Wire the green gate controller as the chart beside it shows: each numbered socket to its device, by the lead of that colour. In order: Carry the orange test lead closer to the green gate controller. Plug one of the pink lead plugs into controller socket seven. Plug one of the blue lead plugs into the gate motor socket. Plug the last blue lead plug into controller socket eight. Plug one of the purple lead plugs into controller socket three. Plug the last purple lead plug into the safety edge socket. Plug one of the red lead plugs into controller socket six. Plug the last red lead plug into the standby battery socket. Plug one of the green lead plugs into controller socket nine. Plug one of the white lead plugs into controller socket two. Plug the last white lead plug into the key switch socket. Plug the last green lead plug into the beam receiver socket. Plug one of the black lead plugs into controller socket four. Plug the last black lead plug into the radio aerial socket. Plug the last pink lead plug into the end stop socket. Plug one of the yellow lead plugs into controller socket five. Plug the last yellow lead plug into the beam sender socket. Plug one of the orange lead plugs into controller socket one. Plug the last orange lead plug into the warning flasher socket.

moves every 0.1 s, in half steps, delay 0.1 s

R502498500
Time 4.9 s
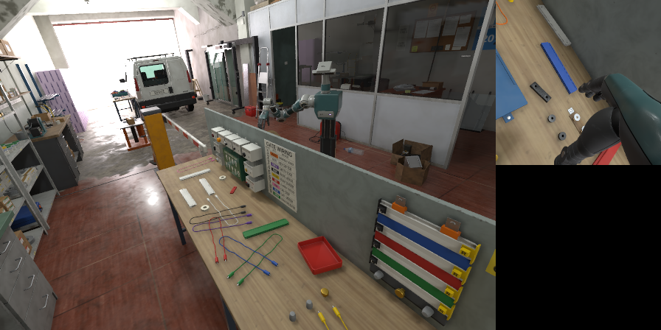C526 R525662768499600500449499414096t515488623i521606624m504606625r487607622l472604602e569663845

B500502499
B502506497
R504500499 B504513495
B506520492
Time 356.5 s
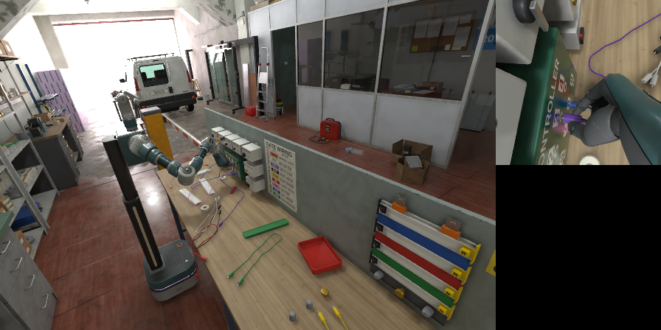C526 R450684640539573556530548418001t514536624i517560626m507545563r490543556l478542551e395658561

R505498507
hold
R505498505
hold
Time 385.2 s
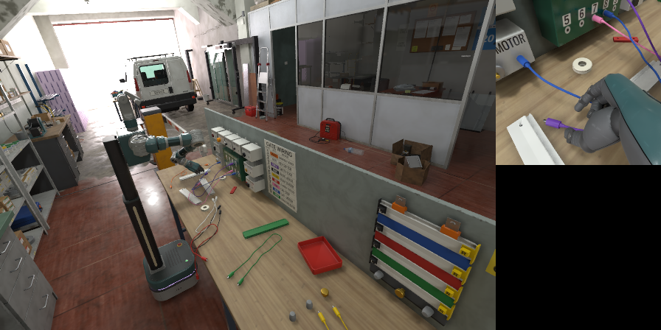C526 R386710678528581552585504448016t515525625i515569625m506544574r490541566l478540559e402626628

R501504504t500501500i500501500
R512520520500498498500t500502499i499500500e496518501
R523540537500496498500t500507498i500495499r500500499e495540495
R524556540t500502500i500499500r500499500e491550497
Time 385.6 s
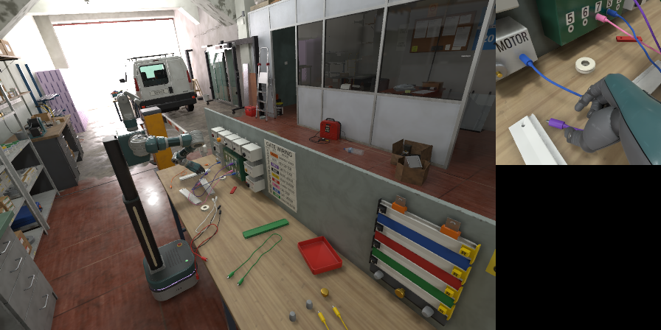C526 R388713681528581552586503449014t515527624i515569625m506544574r490541566l478540559e402627628

R518560531500498498500t500501500i501499500
R509538517t500506499i501493499m500500498r500500498l500500499
R501514506t500499500i499500500m500500501r500501500l500500501
R498500500t500505499i500495499m500500499r500500499l501500500
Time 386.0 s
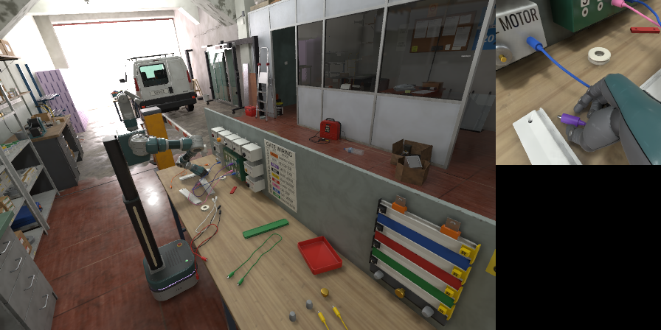C526 R391722686528581552586502450007t515532623i516564625m506544573r490540565l478540559e400636629

Rt499496501i499502501m500500501r500500501l501500501
Rt500504499i500496499l501500500
Rt500496501i500502501
hold
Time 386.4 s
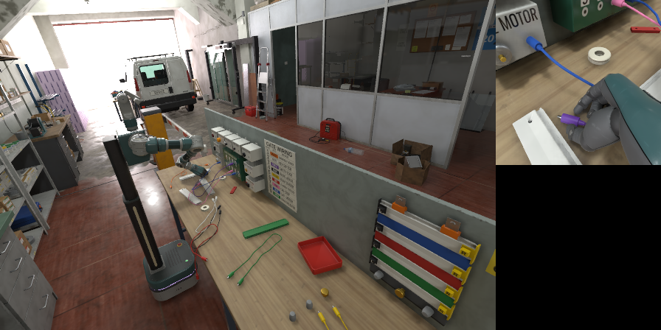C526 R391722686528581552586503450006t515532623i515563625m507544574r490540566l479539559e400636629

R496500501
R496502501
R498504500
hold
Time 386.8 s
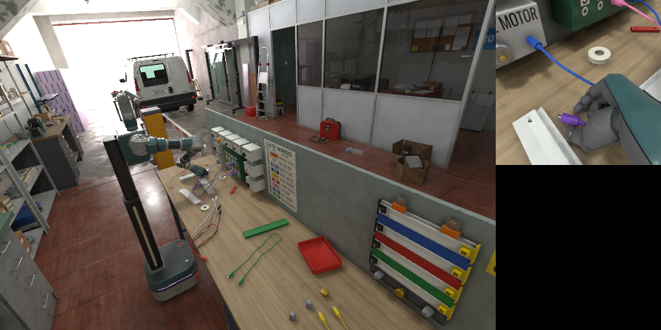C526 R391723686528581552586503450011t515528624i516565626m506544574r490540566l479540559e400636629

R498502500
Ri499500500
hold
Rt500506500i500495500
R496504501t500505500
Rt500505500i501495500
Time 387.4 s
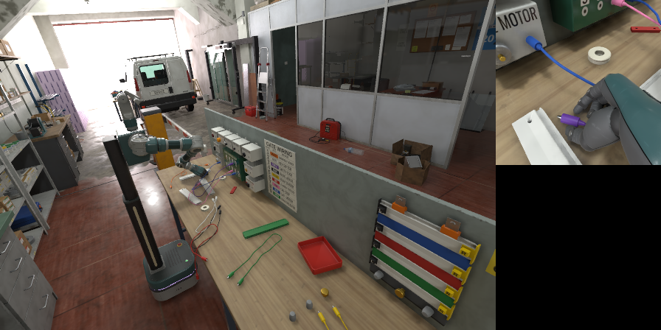C526 R392723686528580552586502450008t515531624i515563626m506544574r490540566l479540559e400636629

R496502501t500505500i501494500
Ri500494500
Rt500503499i500496499
Rt500509498i501490497m500500499r500500499l500500499
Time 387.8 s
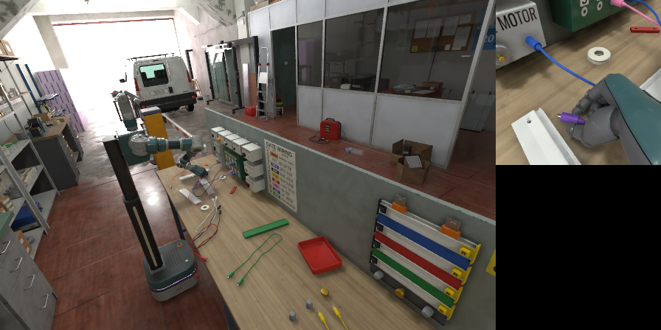C526 R392723686528580552586502450003t515534625i516560627m506544574r490540566l479540559e400636629

Rt501513496i502485495m500500497r500500497l500500497
Rt501514496i502485495
Rm500500497r500500497
Rm500500497r500500497l500500498
Rm500500497l500500498
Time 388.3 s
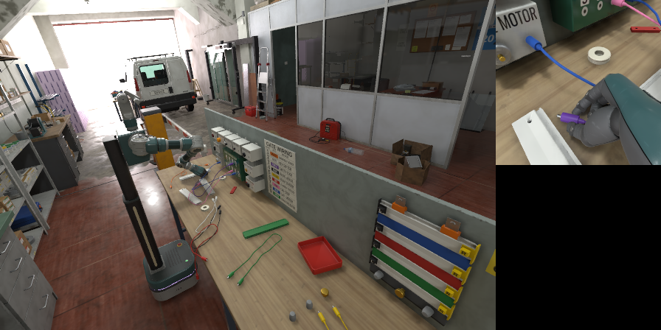C526 R392723686528580552586502450002t515535625i516559626m507544570r491540562l479540556e400636629

Rm500500497r500500497l500501498
R496490501t502519493i503480492m500500497r500500497l500501498
R492470499t502525490i504475489m500500497l500501498
R493446497503504504500t502523492i504477491m500500497r499501498l500501498
R500428498507512507500t502516495i503483494m500500497l500501498
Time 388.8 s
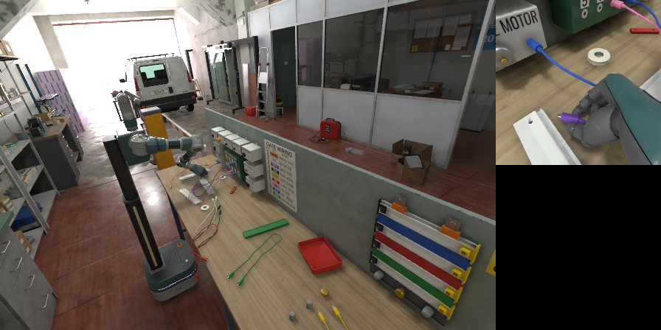C526 R391720686528581552586503450001t515535625i516559626m507544566r491540558l479541553e400635629

R510420498510520510500t502512496i500487495r500501499
R514424500512524512500m500501498r500501499
R516430501513526514500
R517432503513528514500t504516495i502485495r500501499
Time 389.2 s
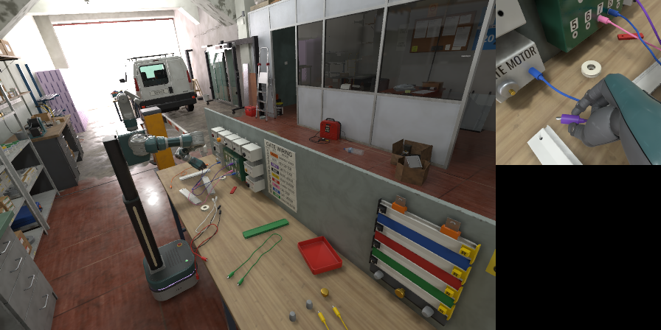C526 R393705686529579554579512440002t513534625i517558626m507544563r490541557l478542551e404626623

R517432503513526514500t503518494i502483494r500501499
R514432501513526514500t504520493i503480492
R516432501513526514500t504522492i503478491r499501499
R516432501515526514500t505524491i504476490
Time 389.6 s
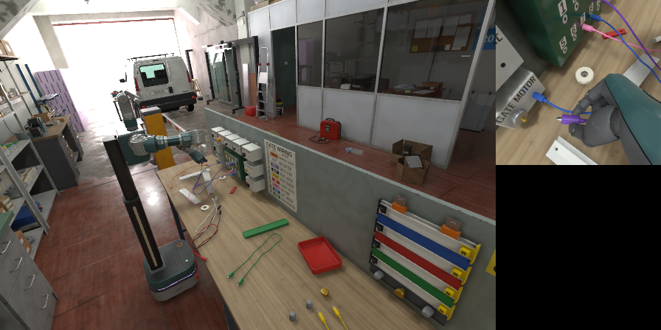C526 R397691686531577556564526428002t512535624i517558626m507545562r490542556l478542551e407620617

R514440501512524512500t505525490i501476489
R511452502510520508500t507522492i500479491
R507468503505514505500t508516495i503485494l500500499
Rt507512497i500488496
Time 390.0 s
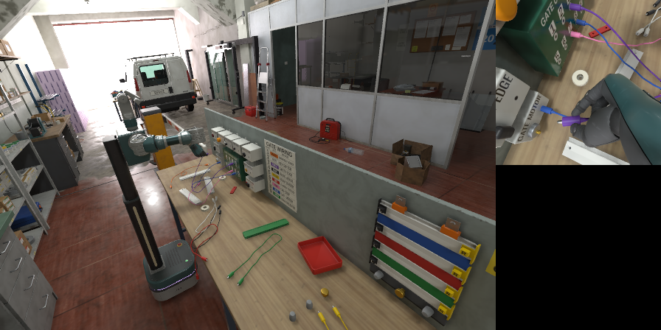C526 R400678686534575557548538421001t509536624i518557626m507545562r489543556l478542551e409616612

hold
Rt507512497
Rt505513496
hold
